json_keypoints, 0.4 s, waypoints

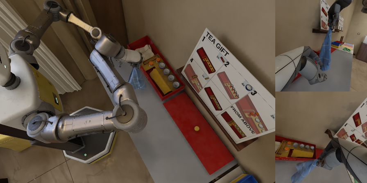R 589 -96 368, 0 0 -100, 89 -46 0, 0, tips 17 41 135, 19 54 135, 7 48 68, -11 47 60. L 521 60 211, -31 -65 -69, -80 57 -18, 18, tips 15 -27 134, 17 -75 136, 6 -47 80, -11 -43 71. Base. Camera 405 -563 1169, 14 37 -92, 87 -48 -6
{"right": {"points": [589.7, -96.1, 487.5, 580.6, -91.8, 367.6, 598.3, -101.0, 367.5], "thumb": [16.9, 41.2, 135.3], "index": [19.4, 54.3, 135.5], "middle": [6.8, 48.2, 67.8], "ring": [-10.7, 47.1, 60.1]}, "left": {"points": [557.4, 138.7, 294.4, 505.4, 71.2, 207.8, 535.8, 49.7, 214.6], "thumb": [14.6, -26.8, 134.3], "index": [16.6, -74.7, 135.6], "middle": [6.5, -46.8, 80.3], "ring": [-10.9, -43.1, 71.1]}, "base": [0.0, 0.0, 0.000]}

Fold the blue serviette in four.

{"right": {"points": [589.8, -96.6, 487.6, 580.6, -92.2, 367.6, 598.3, -101.5, 367.5], "thumb": [19.9, 65.2, 126.3], "index": [21.8, 32.9, 125.7], "middle": [6.8, 48.3, 67.8], "ring": [-10.7, 47.2, 60.0]}, "left": {"points": [557.4, 138.6, 294.4, 505.6, 70.9, 207.9, 535.6, 49.7, 214.6], "thumb": [15.3, -26.7, 134.3], "index": [16.3, -75.0, 135.6], "middle": [6.2, -47.0, 79.8], "ring": [-10.9, -43.4, 71.0]}}
